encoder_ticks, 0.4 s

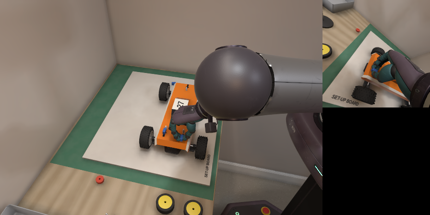R joints -14 73 -50 129 149 60 -121, 401 -188 117, 3 -1 -100, 93 -36 4, 5, tips 15 36 124, 23 55 125, 6 56 125, -10 43 56, -22 42 51. Torso joints 855. Base. Camera 497 334 759, -4 -72 -69, -100 8 -2
1887,2879,1481,3514,3742,2733,675,5,15,36,124,23,55,125,6,56,125,-10,43,56,-22,42,51,855,0,0,2048

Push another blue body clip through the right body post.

1901,2887,1482,3508,3740,2746,673,0,16,51,119,21,47,122,5,48,121,-10,43,56,-21,41,52,855,0,0,2048
